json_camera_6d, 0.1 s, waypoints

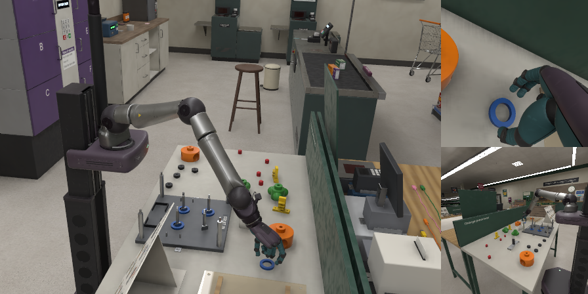R 164 378 1446, -4 91 40, 89 21 -40, 58, tips 15 10 124, 24 84 125, 6 83 126, -10 40 66, -21 39 59. Base. Camera 964, 4 -91 -40
{"arm": {"position": [0.164, 0.378, 1.446], "rotation": [0.455, -0.343, 0.822, 0.890, 0.214, -0.403], "gripper": 0.058, "thumb": [0.015, 0.010, 0.124], "index": [0.024, 0.084, 0.125], "middle": [0.006, 0.083, 0.126], "ring": [-0.010, 0.040, 0.066], "little": [-0.021, 0.039, 0.059]}, "base": [0.000, 0.000, 0.000]}

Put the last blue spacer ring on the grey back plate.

{"arm": {"position": [0.163, 0.395, 1.453], "rotation": [0.455, -0.344, 0.822, 0.890, 0.214, -0.403], "gripper": 0.058, "thumb": [0.014, 0.010, 0.124], "index": [0.024, 0.083, 0.125], "middle": [0.006, 0.083, 0.126], "ring": [-0.010, 0.040, 0.066], "little": [-0.021, 0.039, 0.059]}, "base": [0.000, 0.000, 0.000]}
